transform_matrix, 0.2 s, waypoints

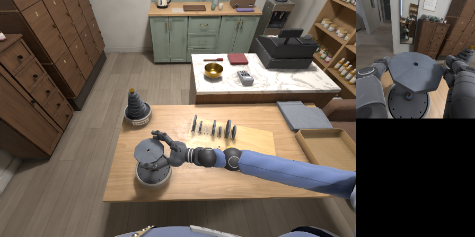R 496 123 1064, 26 93 -26, 97 -24 10, 130, tips 0 -73 180, 15 85 178, -15 75 180. Base. Head 0 50. Camera 132 -7 1728, 64 0 -77, 0 -100 0
matrix: -0.028 0.966 0.259 0.496 0.271 -0.242 0.932 0.123 0.962 0.096 -0.255 1.064; gripper: 0.130; thumb: 0.000 -0.073 0.180; index: 0.015 0.085 0.178; middle: -0.015 0.075 0.180
base: 0.000 0.000 0.000
head: 0.001 0.872

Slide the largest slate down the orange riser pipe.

matrix: -0.029 0.966 0.259 0.496 0.271 -0.242 0.932 0.122 0.962 0.097 -0.254 1.060; gripper: 0.115; thumb: 0.000 -0.057 0.182; middle: -0.015 0.051 0.183
